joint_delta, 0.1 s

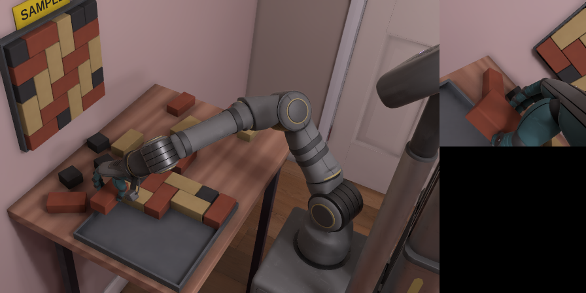R joints -164 -37 -105 89 -79 64 74, 526 261 77, 14 -1 -99, 99 0 14, 39, tips 13 13 104, 17 64 105, 3 65 105. Torso joints 358. Base. Camera -24 886 940, 31 -69 -66, -88 -47 7

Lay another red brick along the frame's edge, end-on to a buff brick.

R501461536503455525520485t502525494i500484496m500491498 B500500500
